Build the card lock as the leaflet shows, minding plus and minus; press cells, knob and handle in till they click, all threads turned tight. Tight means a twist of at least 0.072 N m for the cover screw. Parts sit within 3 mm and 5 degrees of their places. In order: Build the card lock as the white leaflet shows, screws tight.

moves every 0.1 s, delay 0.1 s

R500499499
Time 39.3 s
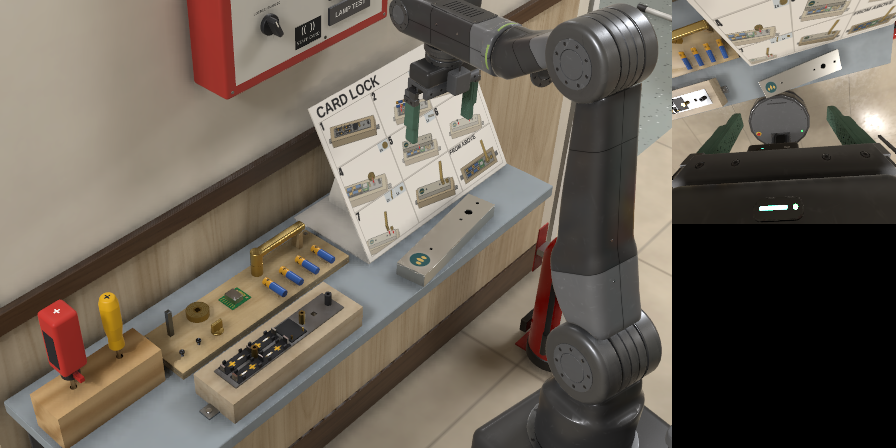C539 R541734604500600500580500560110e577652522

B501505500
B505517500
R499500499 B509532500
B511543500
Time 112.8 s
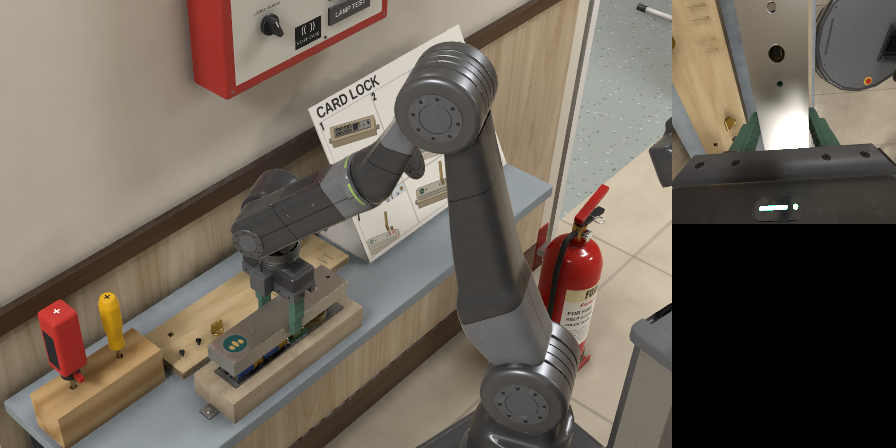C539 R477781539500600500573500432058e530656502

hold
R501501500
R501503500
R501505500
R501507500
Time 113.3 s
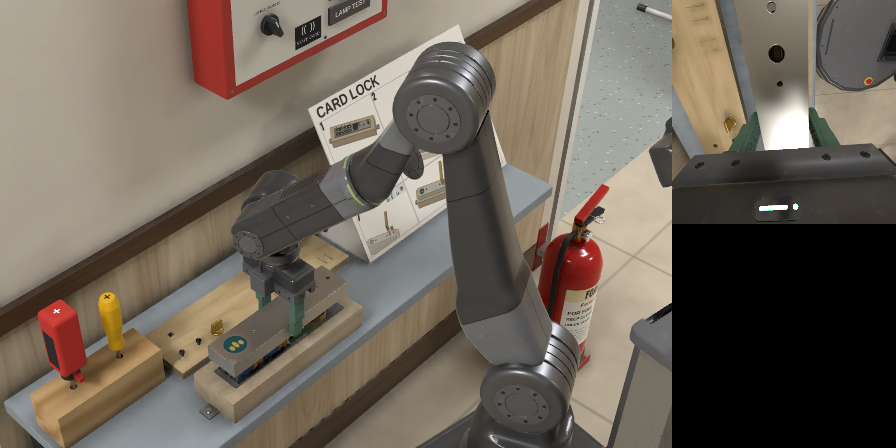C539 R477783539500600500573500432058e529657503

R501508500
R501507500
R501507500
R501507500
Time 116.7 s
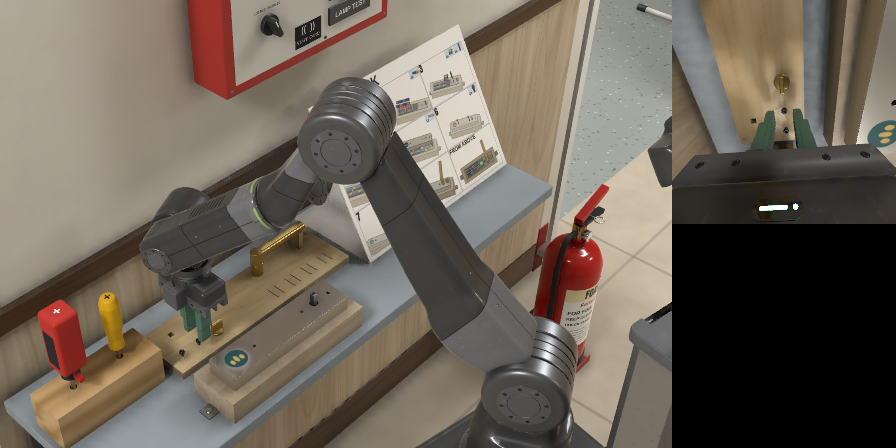C539 R443793543500600500573500432023e502672509

hold
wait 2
R501502499
R501505499
R502506500
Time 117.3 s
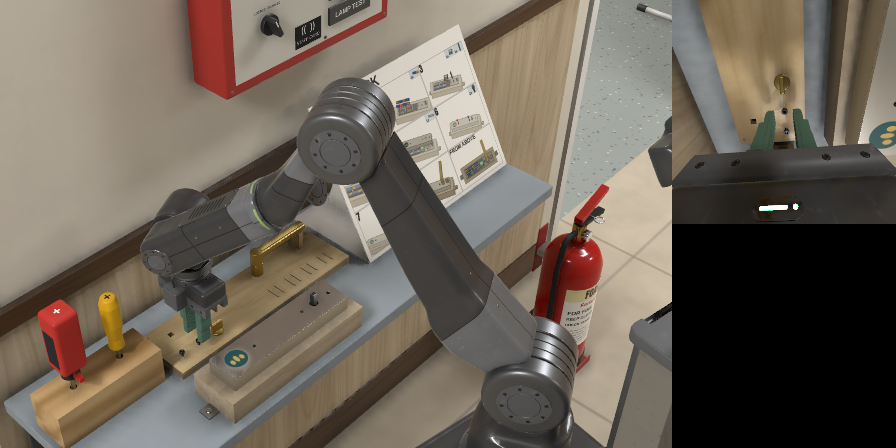C539 R443794543500600500573500432023e501672509

R502506500
R501506500
R501505499
hold
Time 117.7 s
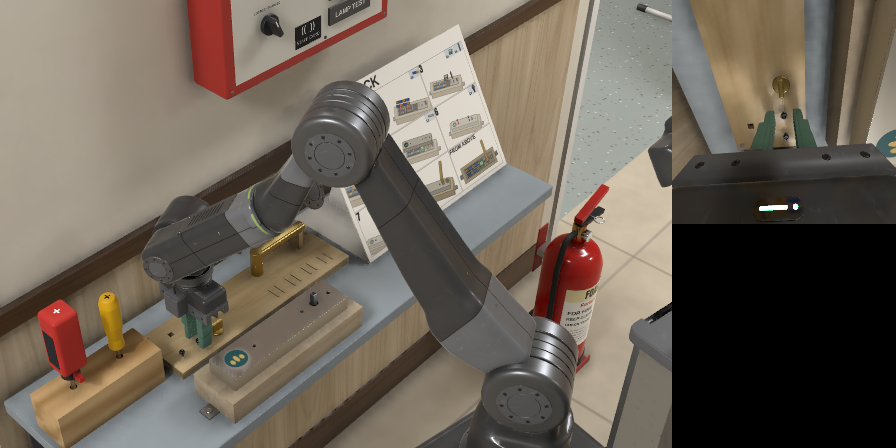C539 R443797543500600500573500432023e499674509

R501500500
R501500500500500500477
hold
hold
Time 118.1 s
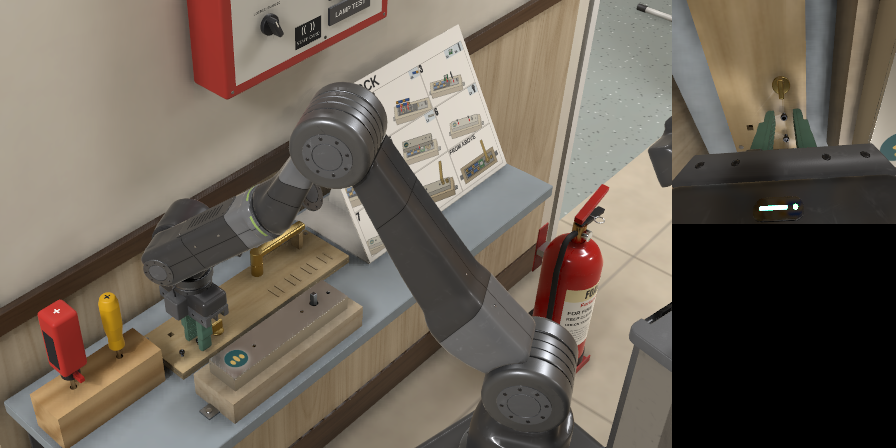C539 R443798543500600500573500432023e499674509

hold
hold
hold
hold
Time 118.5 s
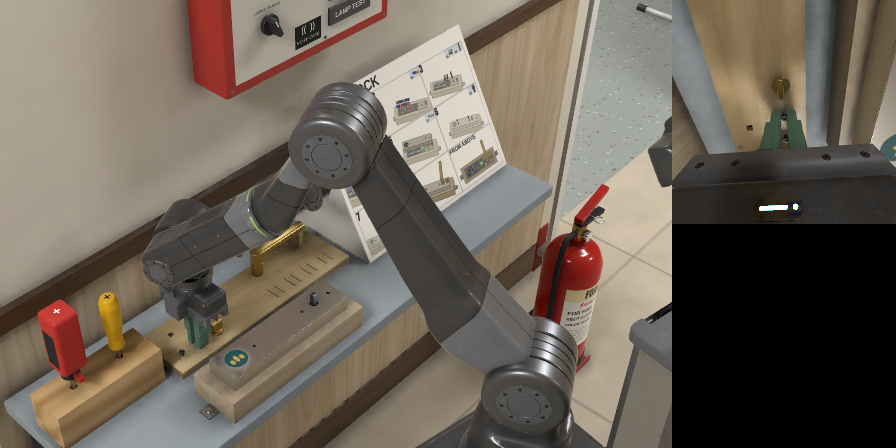C539 R443798543500600500573500432008e499674509

hold
R501490500
R503480500
R513475501
R525474502
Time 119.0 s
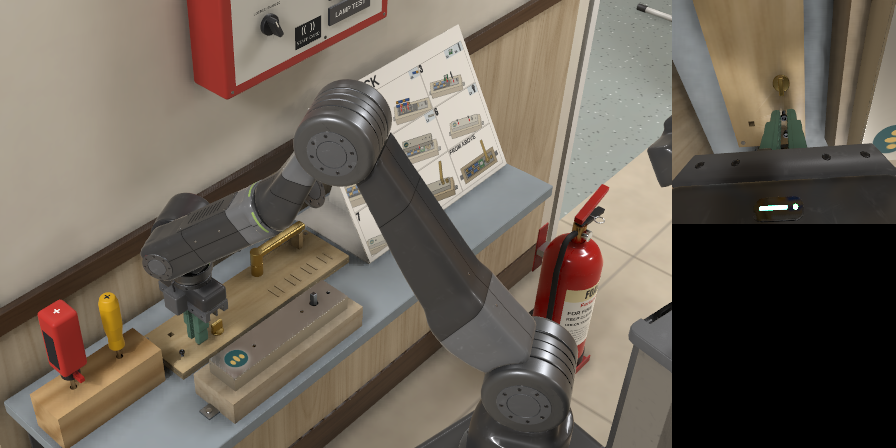C539 R444793543500600500573500432008e504670508

R537474504
R546476505
R548480505
R545483504
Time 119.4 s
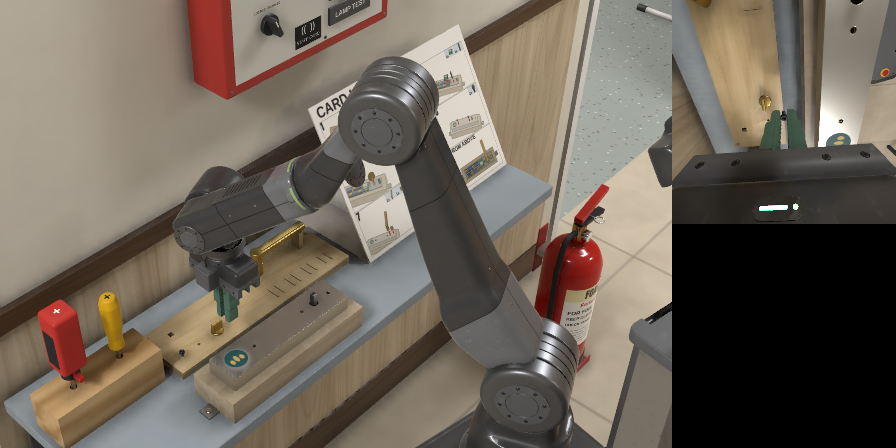C539 R461782545500600500573500432008e521660506

R541490504
R536496504
R530499503
R525500502
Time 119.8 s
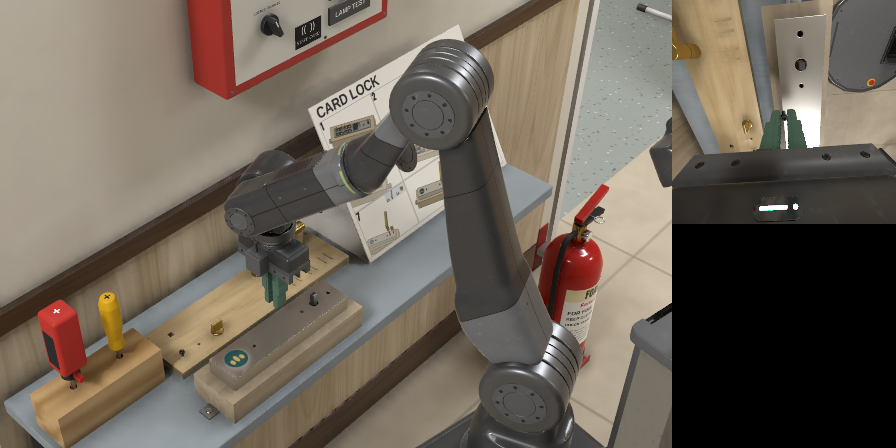C539 R478778547500600500573500432008e532656505

R518502502
R512504501
hold
R502501500
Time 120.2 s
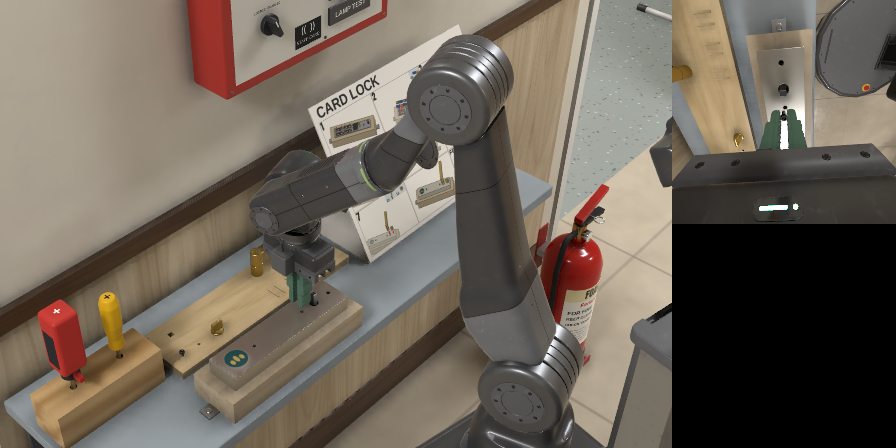C539 R485780548500600500573500432008e534655505

hold
hold
hold
R500501500
R500502500
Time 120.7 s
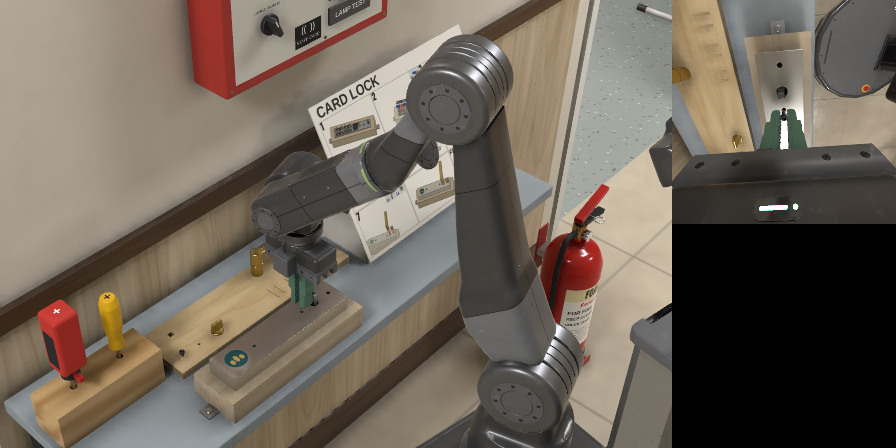C539 R485780548500600500573500432008e534655505

R501504500
R501504499
R500504499
R501504500
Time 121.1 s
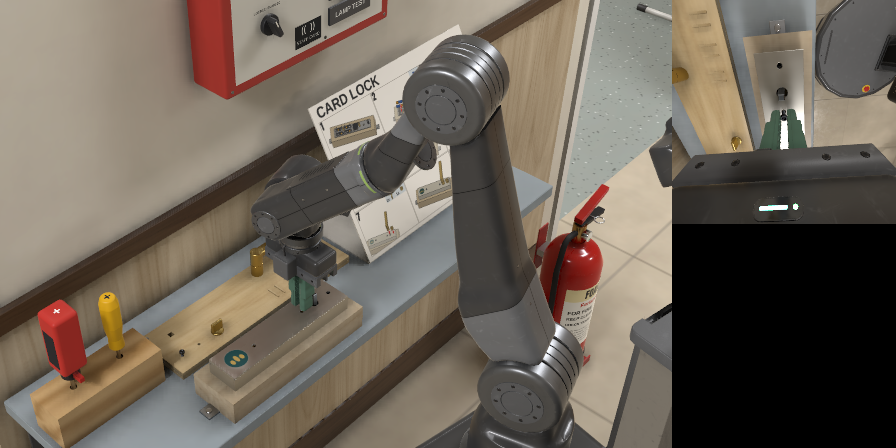C539 R485782548500600500573500432008e532656506

R501504500
R501504500
R500504500
R500504500
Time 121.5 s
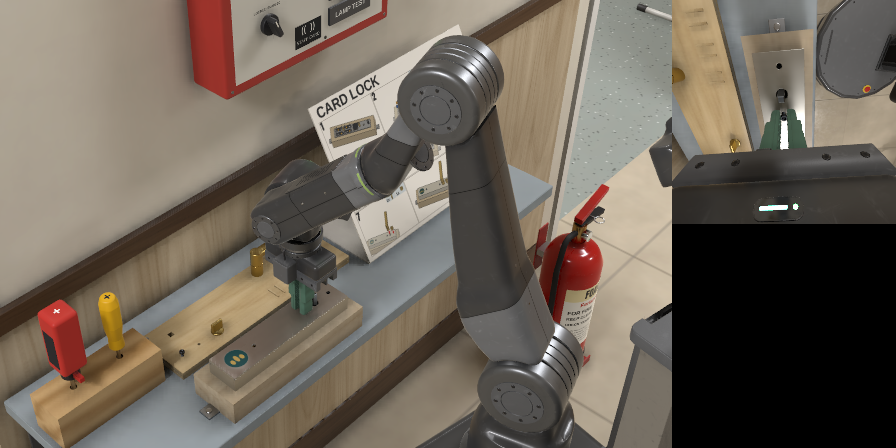C539 R485784548500600500573500432008e531656507

R501503500
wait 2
R501500500500500500510
R501500500500500500509
hold
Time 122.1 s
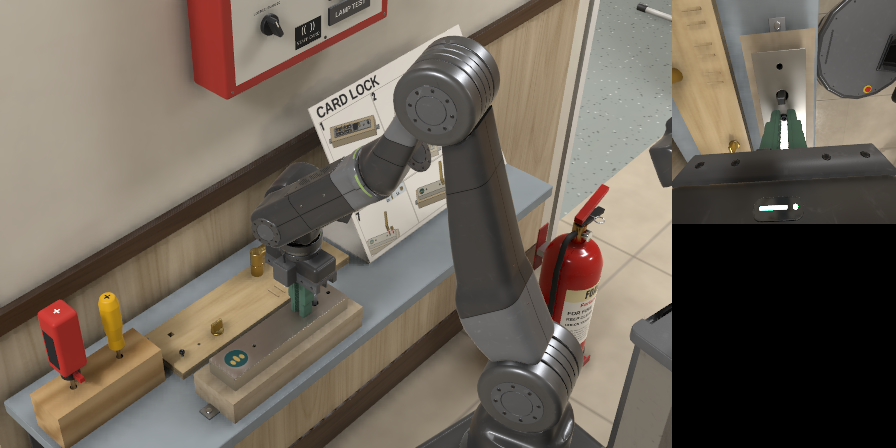C539 R485785548500600500573500432008e530657507

hold
hold
hold
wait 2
R501490499
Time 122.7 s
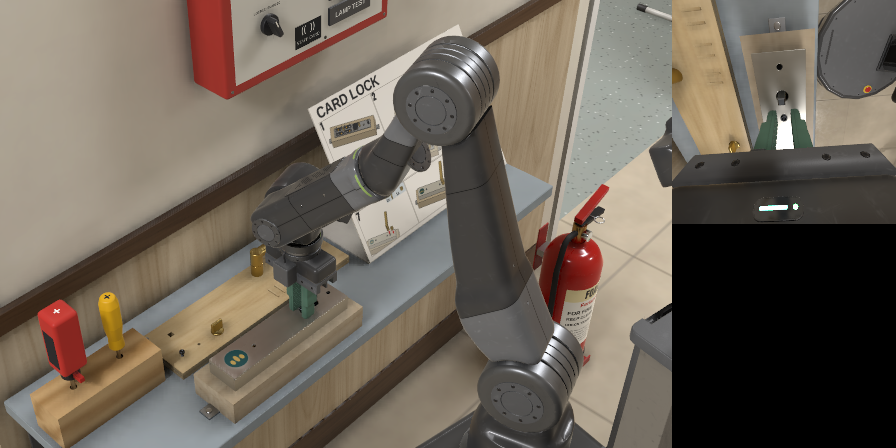C539 R485785548500600500573500432017e530657507

R498481499500499501506
R483484496500496501500
R467493492500493500500
R453501489500491499500
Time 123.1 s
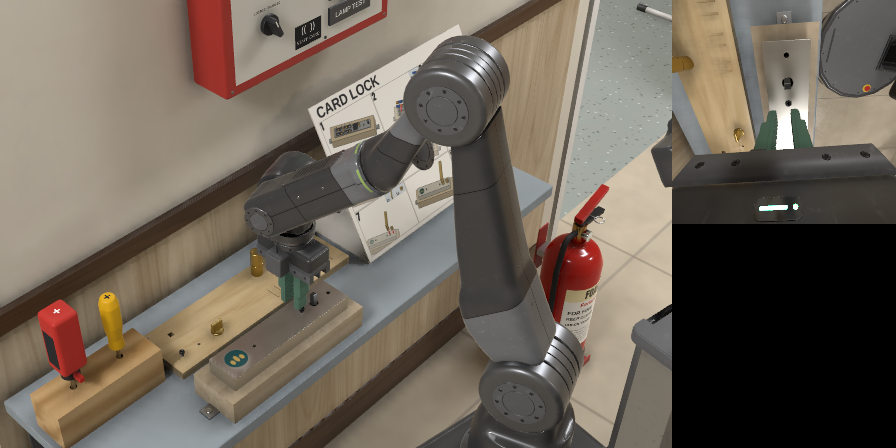C539 R477779546500600500577500437023e530656505

R445507488500489500500
R446512488500489500500
R452515489500490501500
R459517490500491501500
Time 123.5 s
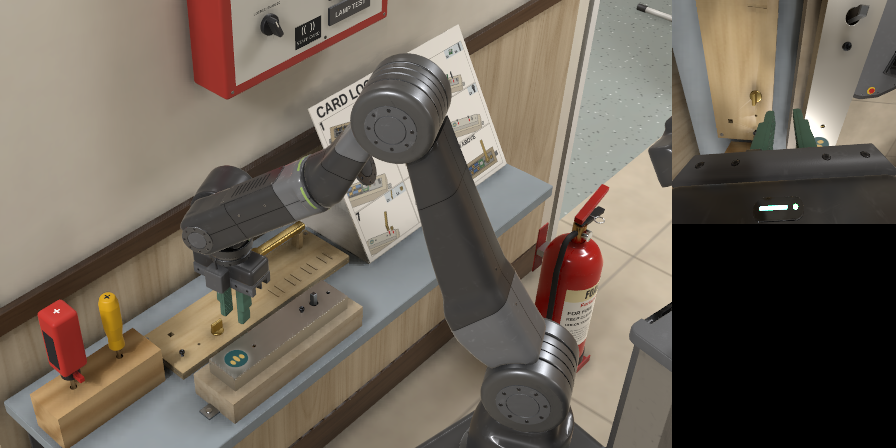C539 R454784541501600500587500450023e513664505

R466518492500492501500
R473516494500494501500
R478512495500495501500
R484508496500496501500
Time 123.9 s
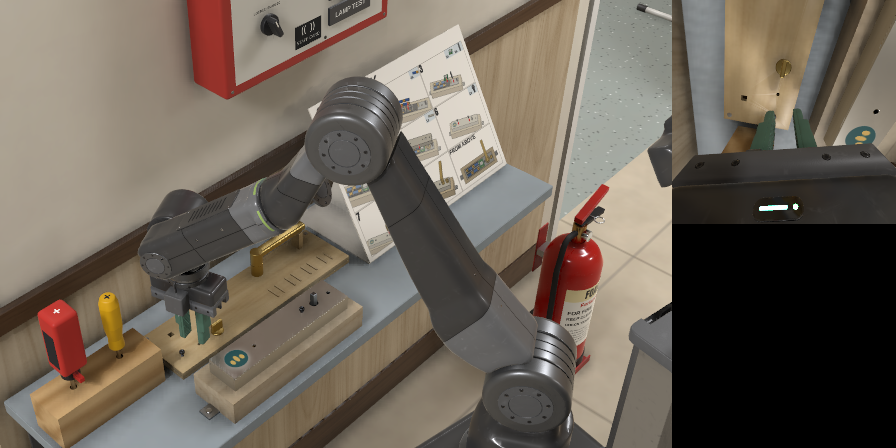C539 R440791538500600501591500459023e502671505

R489506497500498500500
R495503498500499500500
R500501499
hold
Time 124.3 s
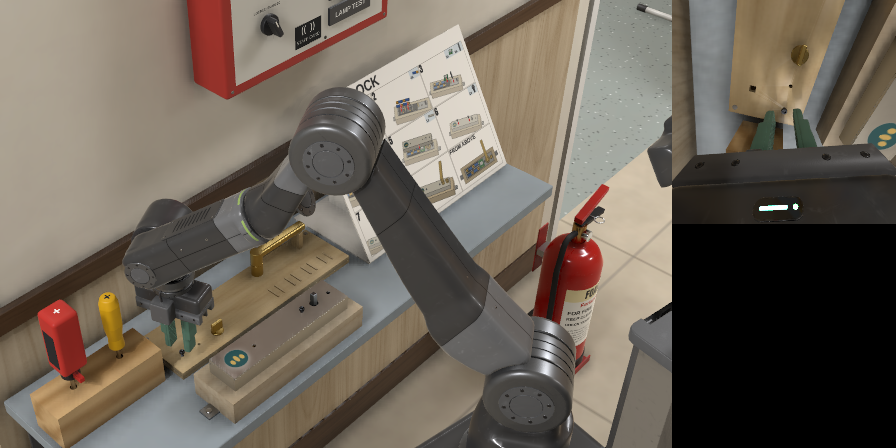C539 R437793537500600501592500461023e499673505

R501499500
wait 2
R501502500
R501506500
R502507500
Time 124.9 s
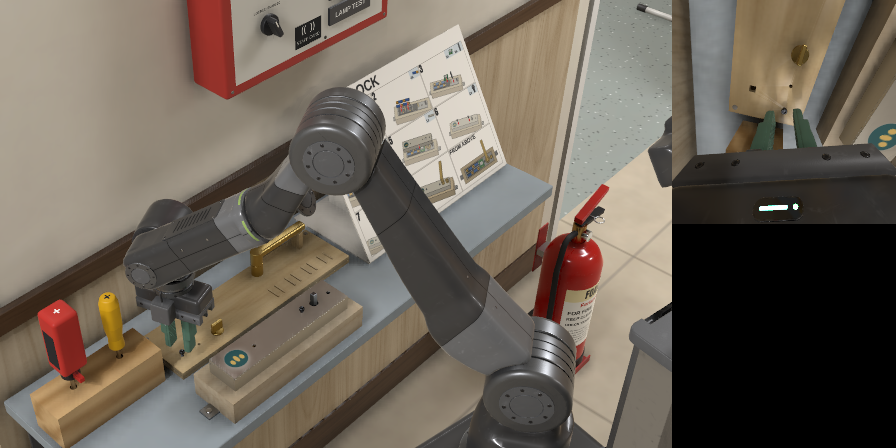C539 R437794537500600501592500461023e498674505

R502506500
R501506500
R501506500
hold
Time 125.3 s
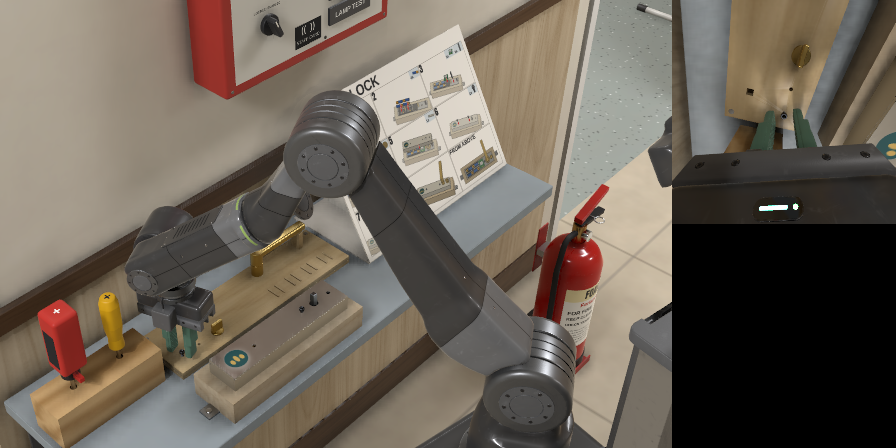C539 R437798537500600501592500461023e497675506

hold
R501499500500500501477
hold
R501499500500500500500
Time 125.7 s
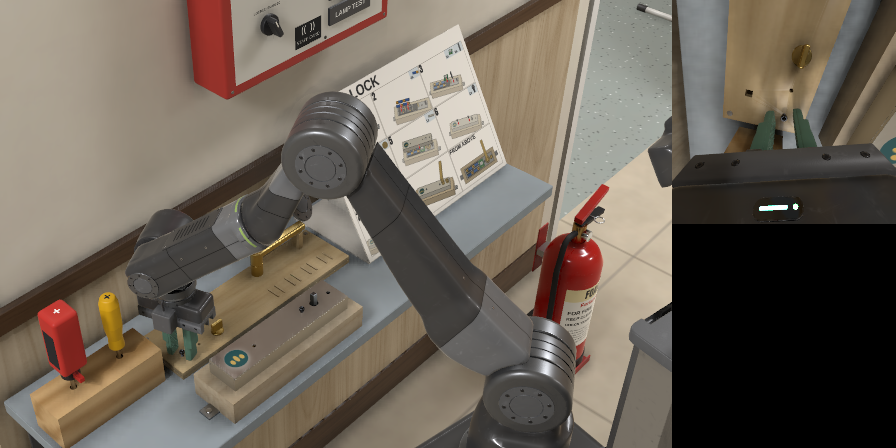C539 R437798537500600500592500461019e497675506

hold
hold
hold
R501490499
R503480499
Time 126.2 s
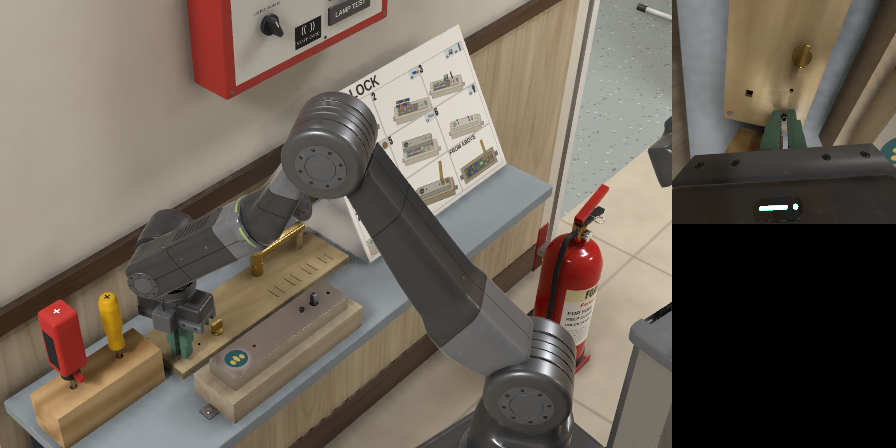C539 R437798537500600500592500461008e497674506

R513474497
R524472494
R534471491
R539473489
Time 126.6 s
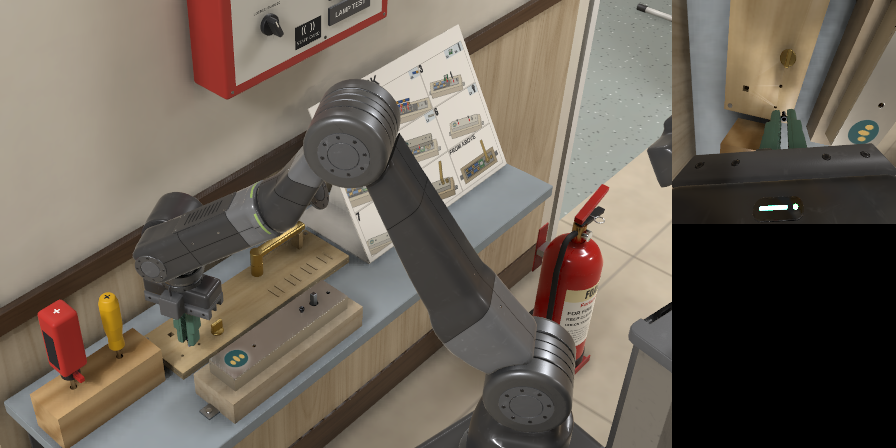C539 R444786535500600501592501461008e510665503

R538480490
R535487491
R531493492
R526498493
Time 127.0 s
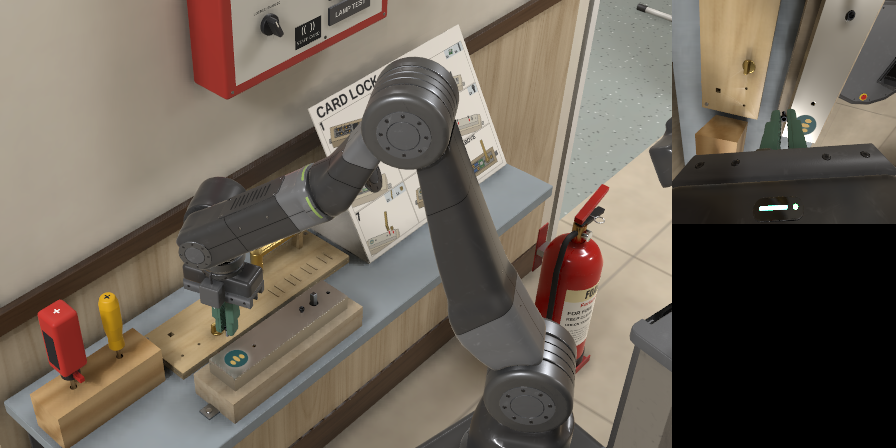C539 R460778531500600501592501461008e524658499

R518502496
R511503498
R506503499
hold
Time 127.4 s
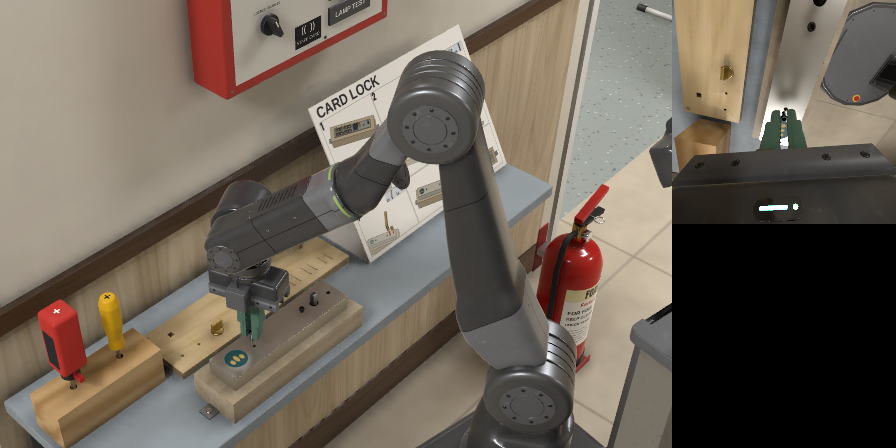C539 R467779529500600501592500461008e527657498

R501501500
hold
hold
hold
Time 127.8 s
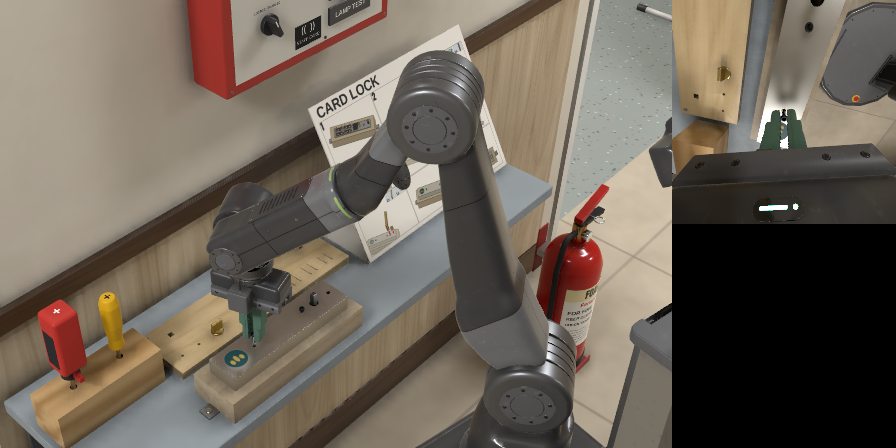C539 R467780529500600500592500461008e527657498

R501500499
R500502499
R500504499
R501504500
R501504500
R501504500
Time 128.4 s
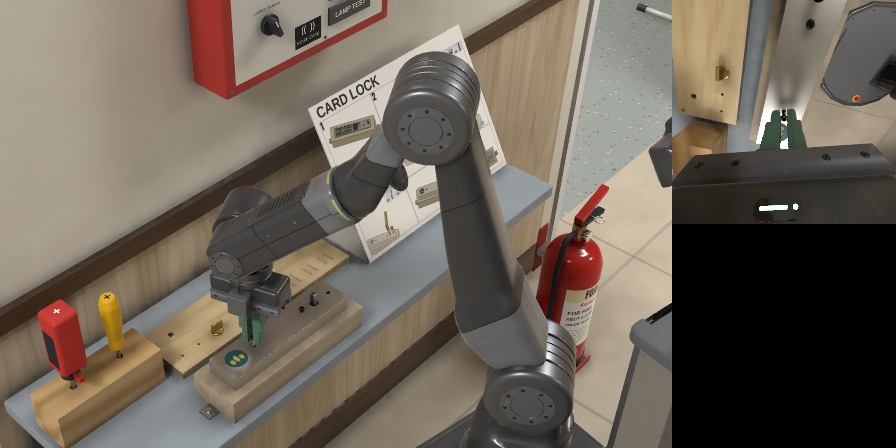C539 R467782529500600501592500461008e525657499

R501503500
R501503500
R501504500
R501504500
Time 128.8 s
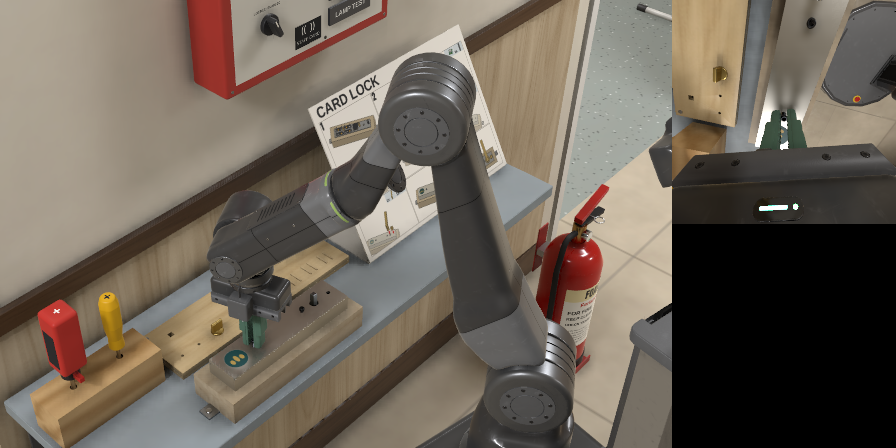C539 R467784529500600501592500461008e524658499

R501503500
hold
hold
R501500500499500500510
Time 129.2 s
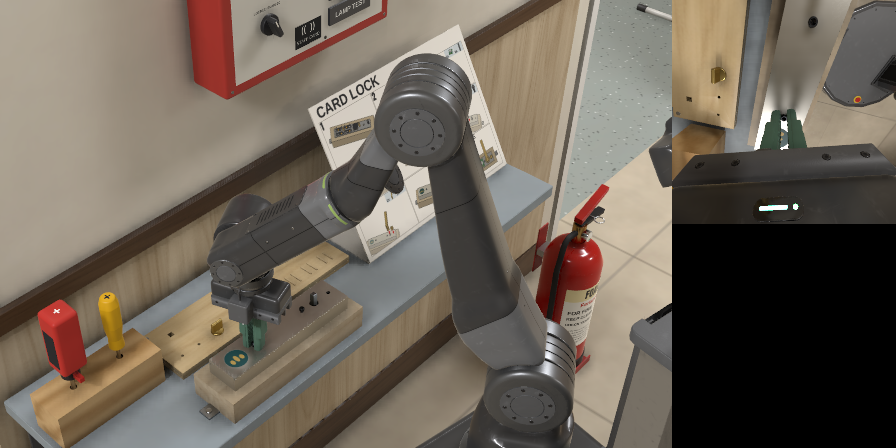C539 R467785529500600501592500461008e523658499

R501500500499500500509
R501500500500500500500
hold
hold
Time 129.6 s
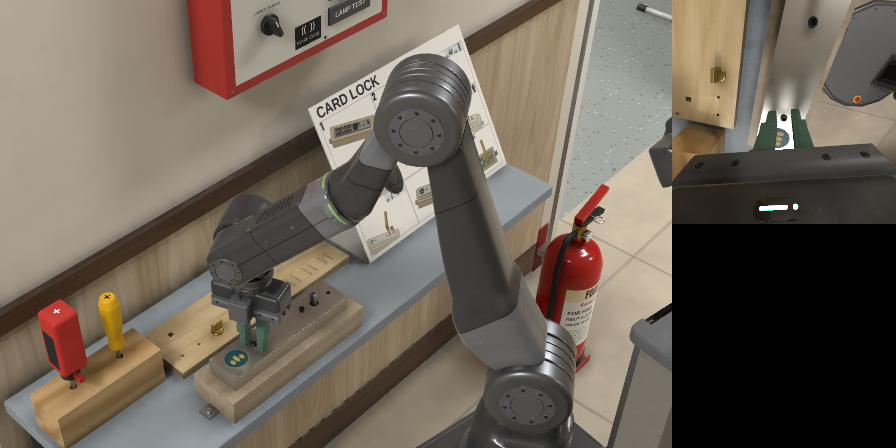C539 R467785529500600500592500461017e523658499

hold
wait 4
R501490500
R499479499500501500539
R489472496500503500500
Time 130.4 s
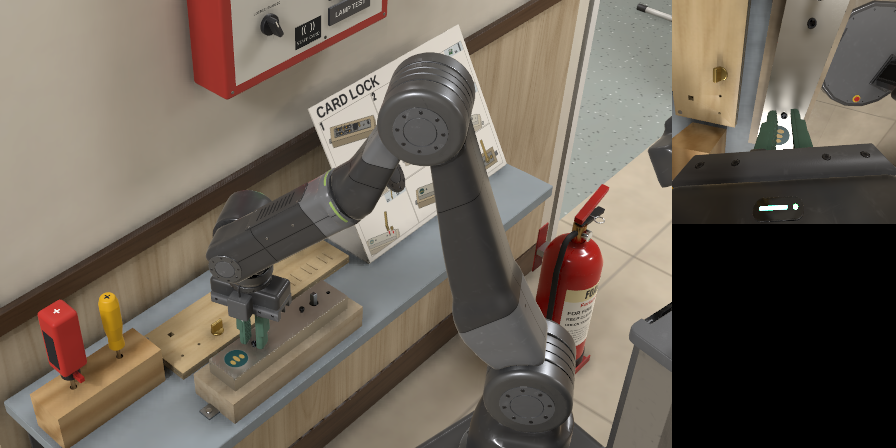C539 R467780529500600500592500460017e526657498

R477470492500504500500
R465467488500506500500
R456465485500507500500
R452464485500508500500
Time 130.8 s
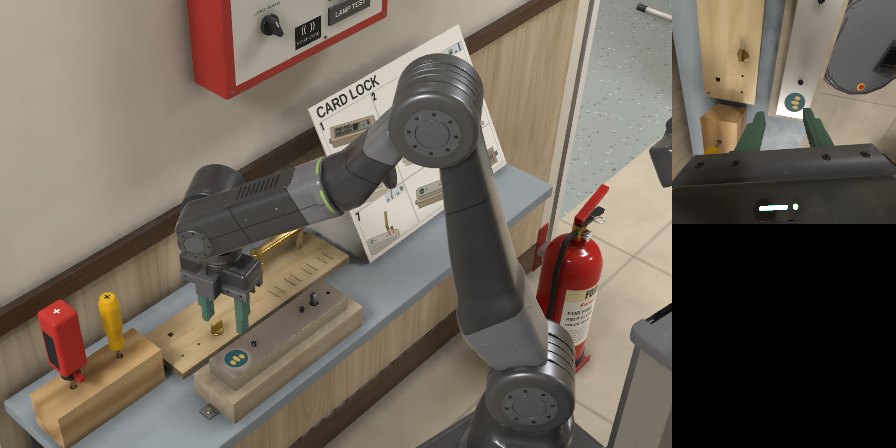C539 R452766524500600500588500453056e525657496

R451464485500508500500
R451465484500507501500
R451468484500507501500
R453473485499507500500
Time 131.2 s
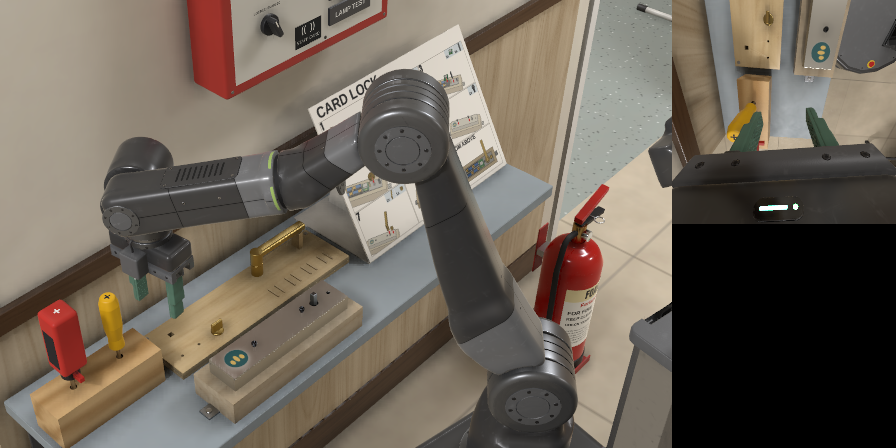C539 R430750516500600501582500442056e514662493

R456479485499507500500
R461485487500506501500
R465490489500505501500
R470495491500504501500
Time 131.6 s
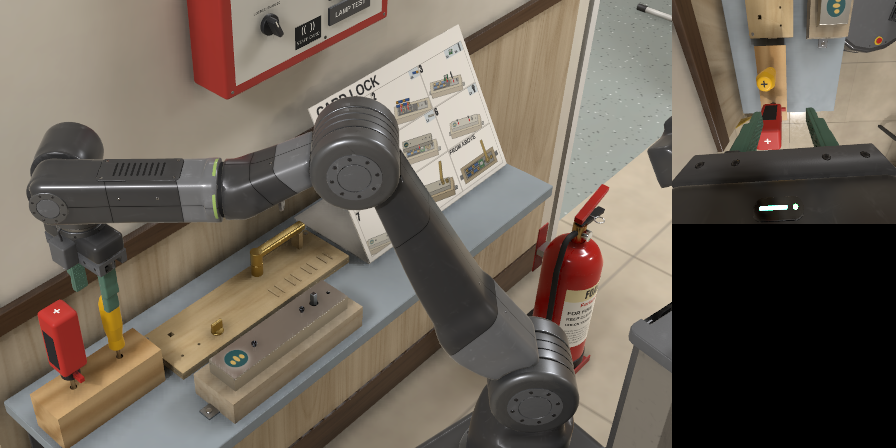C539 R411743510500600500576500435056e501670492

R476499492500503500500
R483499493500502500500
R488499495
R495499498
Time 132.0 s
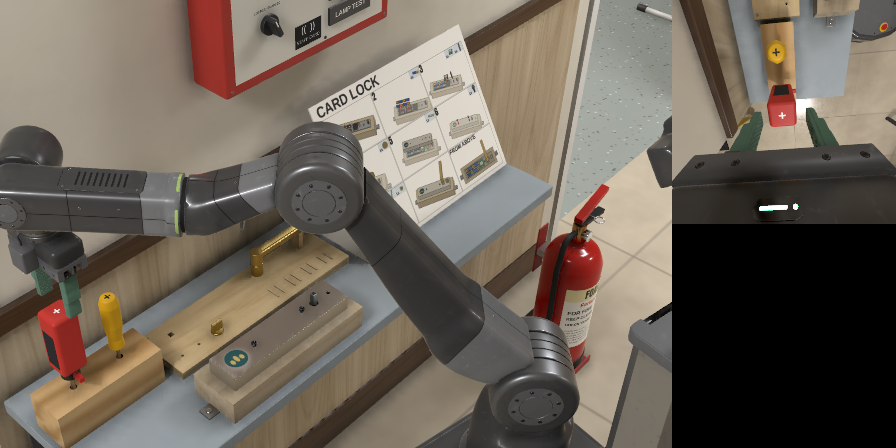C539 R402743507501600500574500432056e493677490

hold
hold
hold
R501500500
R501504500
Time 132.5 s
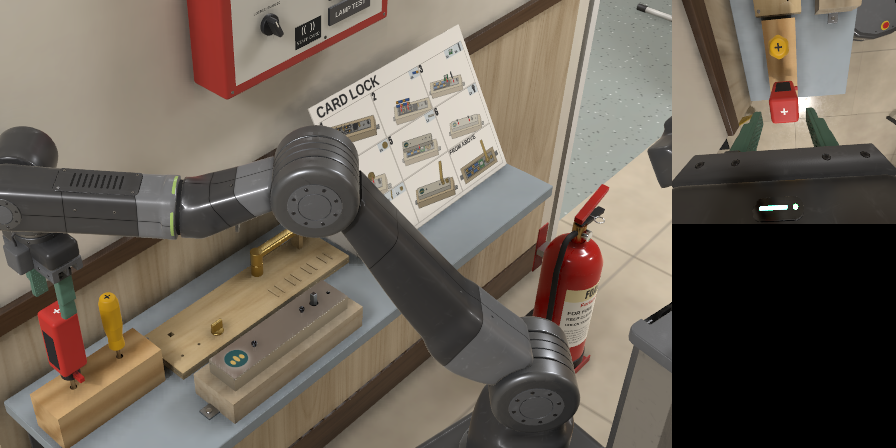C539 R402743507500600500574500433056e493677490

R502510500
R502518500500501500500
R501524500
R501525500
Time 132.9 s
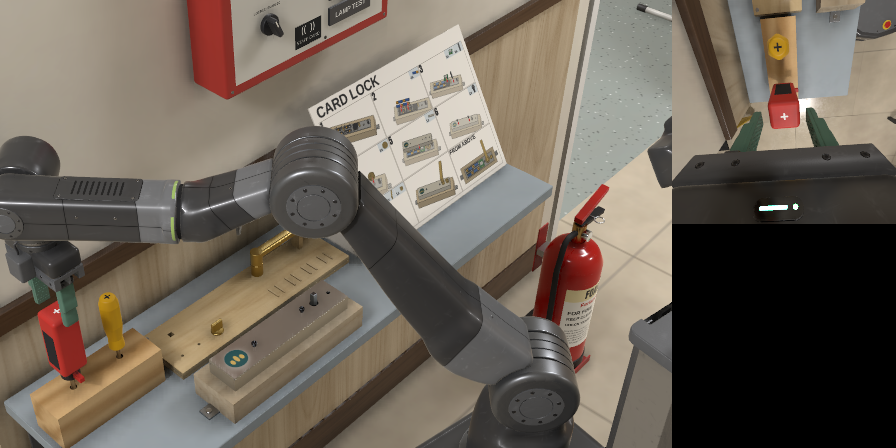C539 R402749508501600500573500432056e492678490

R502522499
R502517499
R501512500
R501507500
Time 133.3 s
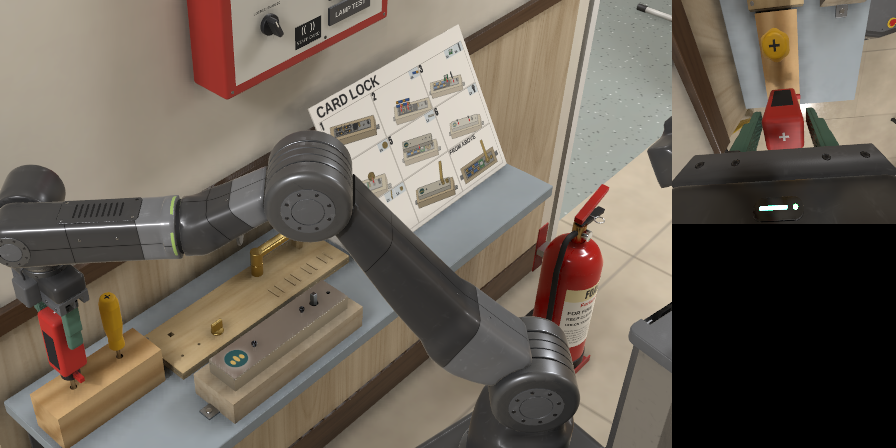C539 R402759507501600500573500432056e490679490

R502503500
hold
hold
R501498500500500501460
R501498500500500501460
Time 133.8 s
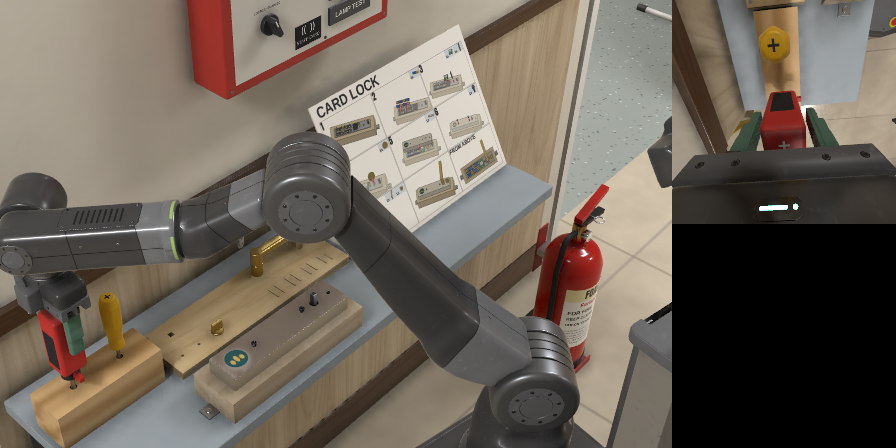C539 R402760507500600500573500432056e490679490

R501499500500500500460
R501499500500500500460
R501499499500500500490
R501499499500500500490
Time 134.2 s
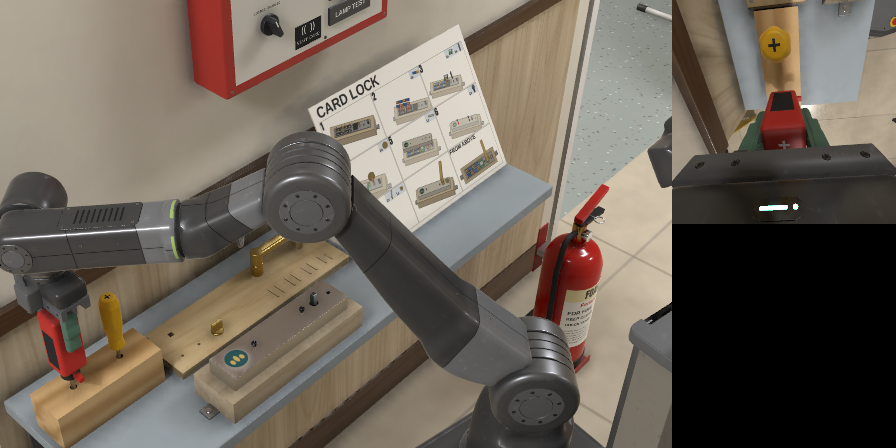C539 R402760507500600500573500432042e490679490

R501499500500500500490
R502499500
hold
hold
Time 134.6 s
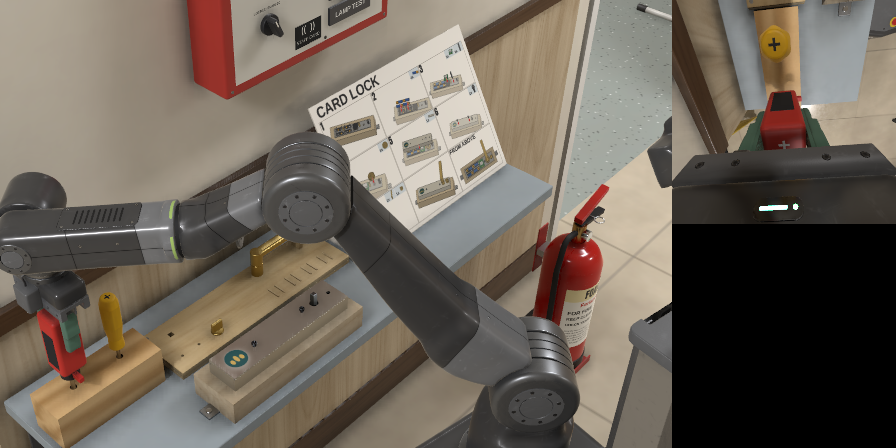C539 R402760507500600500573500432042e490679490

hold
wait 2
R501490500
R501480500
R502468500
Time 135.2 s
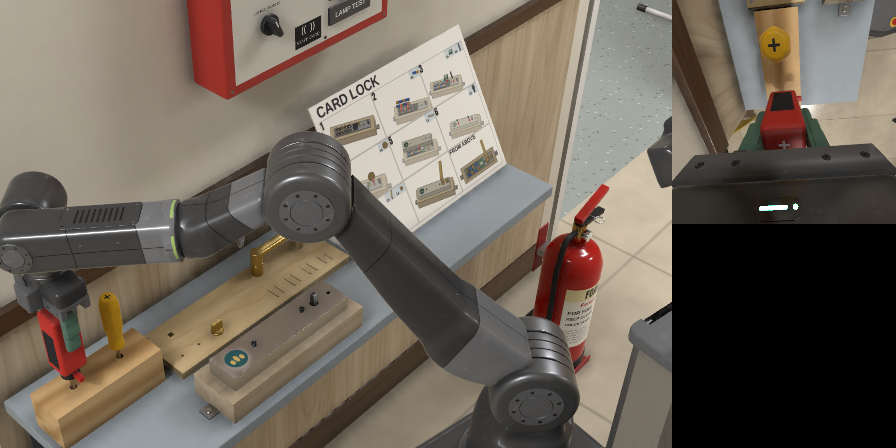C539 R402758507500600500573500432042e491679490

R503460499
R511456499
R522458499
R540474498
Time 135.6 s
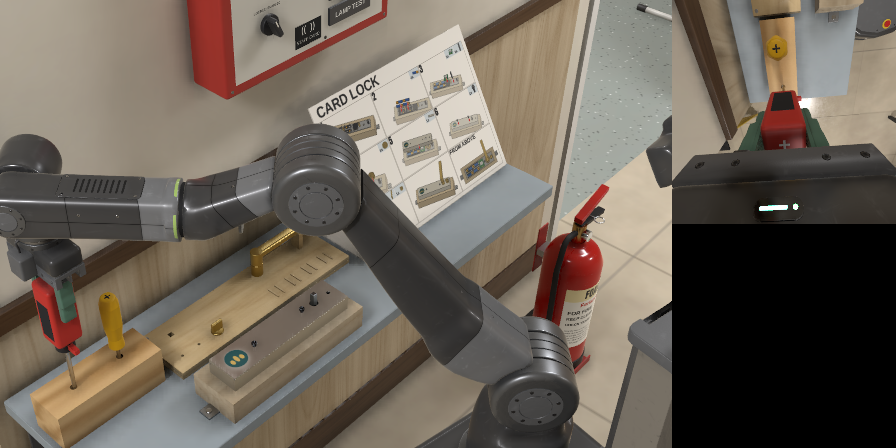C539 R405741507500600500573500432042e498673490

R554492499
R560498503
R559499510
R555499522
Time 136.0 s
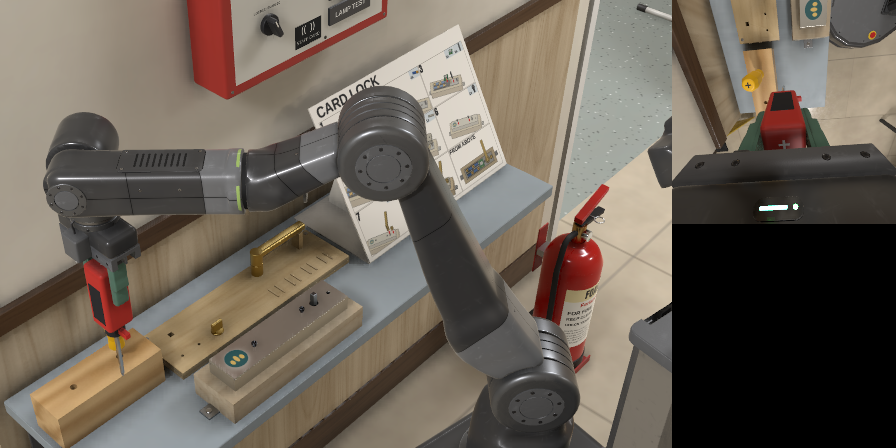C539 R428737508500600500573501432042e520659491

R551499531
R549499536
R549499536
R548499535
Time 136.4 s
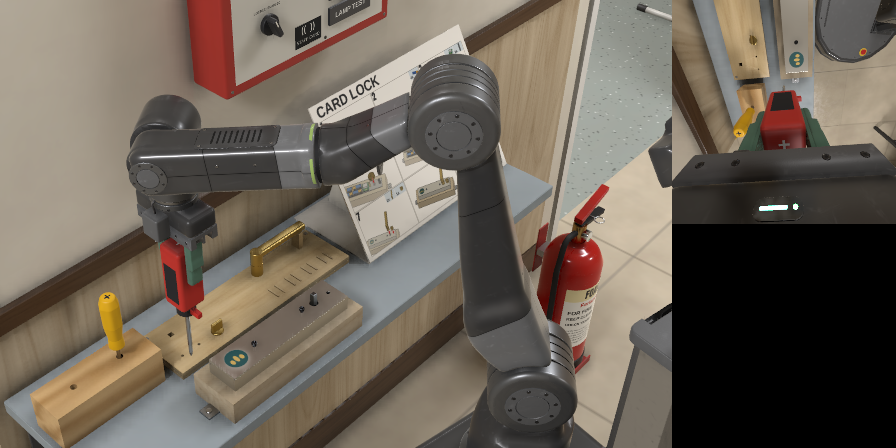C539 R450738522500600500573500432042e537653494

R546499534
R543499532
R538499529
R533499525
